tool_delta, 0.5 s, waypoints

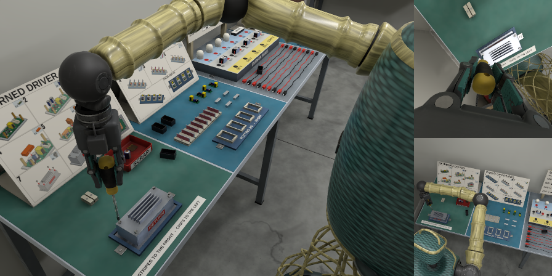R -201 501 499, 0 100 -1, 98 0 20, 31. Base. Camera 726, 2 62 78, 100 -3 0

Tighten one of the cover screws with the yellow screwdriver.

R500501501500500382495 B500500500
